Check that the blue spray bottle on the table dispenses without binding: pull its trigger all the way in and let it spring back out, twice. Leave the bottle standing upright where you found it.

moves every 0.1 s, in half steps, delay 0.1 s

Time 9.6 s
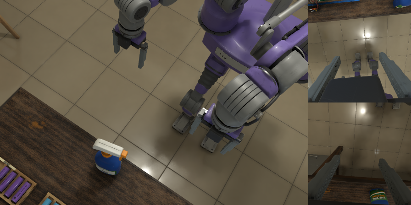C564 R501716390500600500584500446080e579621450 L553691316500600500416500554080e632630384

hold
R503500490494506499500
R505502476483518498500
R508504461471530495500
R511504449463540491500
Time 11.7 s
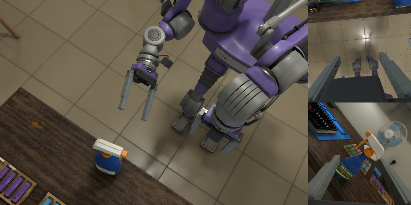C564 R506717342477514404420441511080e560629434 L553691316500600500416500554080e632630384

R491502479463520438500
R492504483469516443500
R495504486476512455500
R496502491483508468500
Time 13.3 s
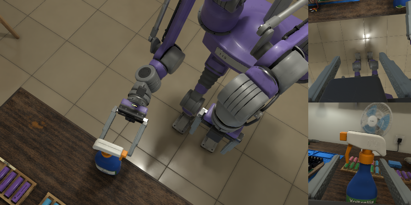C564 R494721316463500407407500537080e550643415 L553691316500600500416500554080e632630384

R489500473
R492498483
R497498492
hold
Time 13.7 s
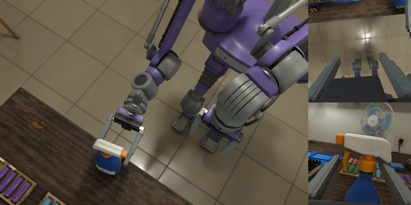C564 R491721311463500407407500537080e550645413 L553691316500600500416500554080e632630384

hold
R500500500500500500490
hold
hold
hold
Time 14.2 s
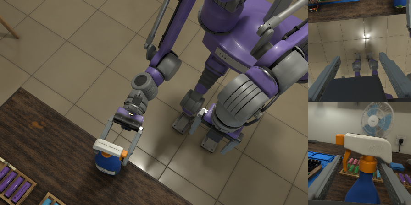C564 R491721311463500407407500537070e550645412 L553691316500600500416500554080e632630384

R500500500500500500492
hold
R498500501501500502490
R496502501501500504490
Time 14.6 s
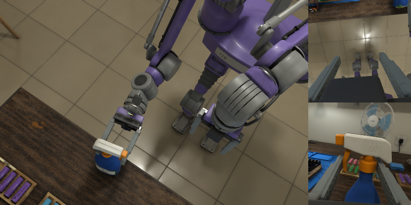C564 R491721311463500407407500537057e550645412 L553691316500600500416500554080e632630384

R494502502502500506490
R494502502
R496500501
R496500501
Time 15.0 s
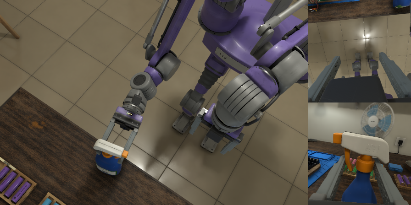C564 R491721311463500407407497537053e549645412 L553691316500600500416500554080e632630384

hold
R500500500501500502490
hold
hold
hold
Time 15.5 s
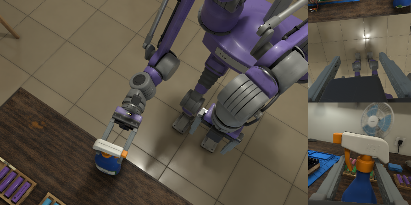C564 R490721311463500407407497537052e549645413 L553691316500600500416500554080e632630384

R503500500500500500510
R504500499499500498508
R508500497499500496500
R505500496499500496510
R503498498
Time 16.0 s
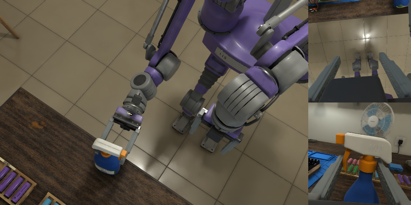C564 R491722311463500407407499537062e549645412 L553691316500600500416500554080e632630384

R502498499499500498500
hold
hold
hold
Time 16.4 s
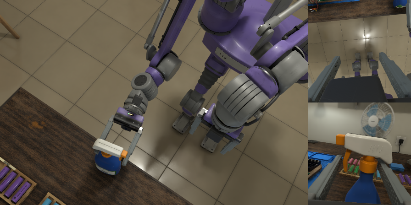C564 R491721311463500407407500537071e550645412 L553691316500600500416500554080e632630384

R498500501500500500490
R498500501501500502484
R497502502501500504500
R494502502502500506482
R494502502
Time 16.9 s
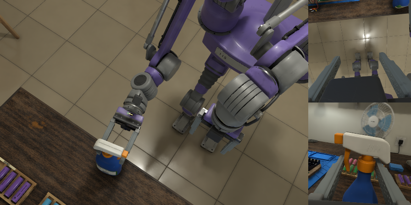C564 R491721311463500407407498537053e549645412 L553691316500600500416500554080e632630384

R494500502
hold
hold
R500500500501500502490
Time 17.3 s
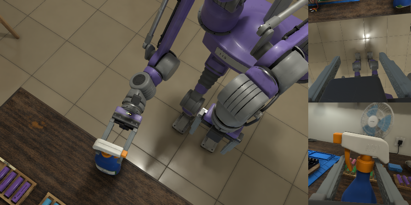C564 R490721311463500407407497537053e549645413 L553691316500600500416500554080e632630384

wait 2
R503500500500500500510
R506500498499500498508
R508500497499500496500
R503500498499502496517
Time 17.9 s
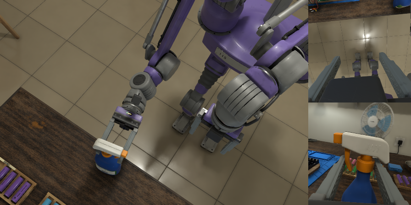C564 R491721311463500407407497537062e549645412 L553691316500600500416500554080e632630384

R503498498498500497500
hold
hold
hold
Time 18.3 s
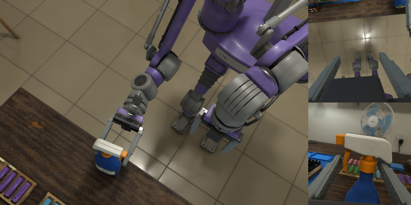C564 R491721311463500407407500537079e550645412 L553691316500600500416500554080e632630384

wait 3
R506504518
R515506536
R524502557
R530498572
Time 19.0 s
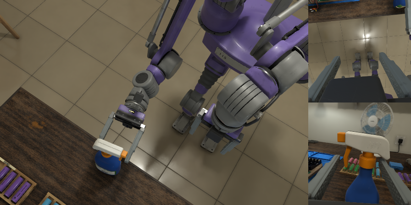C564 R493722315463499407407500537079e549644413 L553691316500600500416500554080e632630384

R535490584
R535482584
R528474566
R518470544
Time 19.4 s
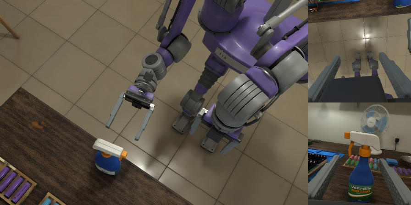C564 R500720332463500407407500537079e551639419 L553691316500600500416500554080e632630384

R510480520
hold
hold
hold
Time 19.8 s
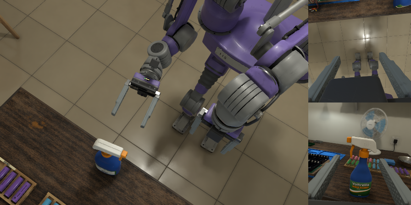C564 R502716338463500407407500537079e555635424 L553691316500600500416500554080e632630384

hold
hold
hold
hold
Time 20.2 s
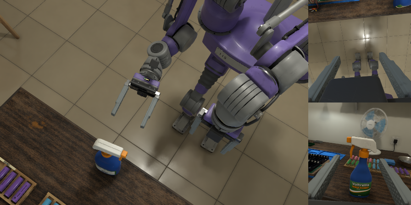C564 R502716337463500407407500537079e555635424 L553691316500600500416500554080e632630384

hold
hold
hold
hold
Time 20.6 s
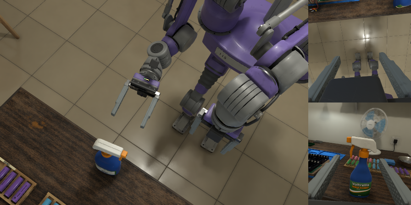C564 R502716337463500407407500537079e555635424 L553691316500600500416500554080e632630384

done
